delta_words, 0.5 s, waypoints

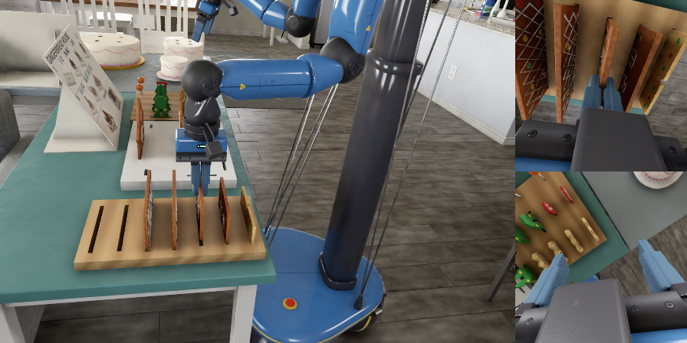R -178 296 1472, -29 94 17, 23 -10 97, 94. L -77 436 668, 0 100 0, 98 0 18, 7. Base. Camera 549, 5 50 86, 100 -9 0

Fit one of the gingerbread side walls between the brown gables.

R right 0 L left 70 up 91 away 124 tipaway 2 ccw 27 tipleft 1 open 1 B500500500
